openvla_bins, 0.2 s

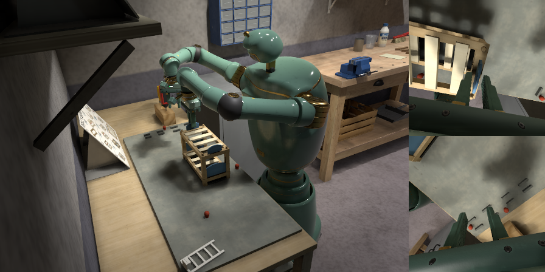R -147 -152 1460, 6 87 48, -99 1 11, 35. L -54 -56 1308, 7 87 48, -41 -42 81, 19. Base. Camera 763, -7 -87 -48

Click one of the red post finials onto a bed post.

126 130 133 128 128 128 82 128 125 126 128 128 128 44 128 128 128
